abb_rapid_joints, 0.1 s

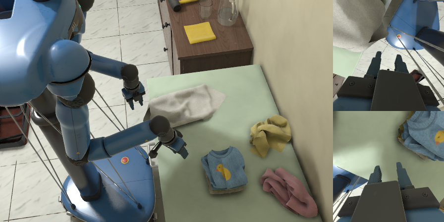R joints -3 -18 130 -1 -93 -42, 383 -204 913, 32 0 -95, 66 -71 22, 40. L joints -35 -31 127 0 -96 -33, 219 121 845, 1 0 -100, -93 -37 -1, 36. Torso joints 735. Base. Camera 297 -898 2172, 4 58 -81, 99 -13 -5
T_ROB_R: MoveAbsJ [-2.8,-18.1,129.5,-0.8,-92.8,-41.8], vmax, fine, tool0;
T_ROB_R: g_MoveTo 39.9;
T_ROB_L: MoveAbsJ [-34.9,-30.8,127.4,-0.5,-96.1,-33.4], vmax, fine, tool0;
T_ROB_L: g_MoveTo 36.3;
Set_torso [735.3];
Set_base [0.0,0.0,0.0];

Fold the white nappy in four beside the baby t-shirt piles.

T_ROB_R: MoveAbsJ [-7.5,-17.0,128.3,-1.6,-96.2,-29.5], vmax, fine, tool0;
T_ROB_R: g_MoveTo 36.9;
T_ROB_L: MoveAbsJ [-25.8,-32.3,133.1,-1.5,-98.5,-50.7], vmax, fine, tool0;
Set_base [0.1,0.2,0.0];
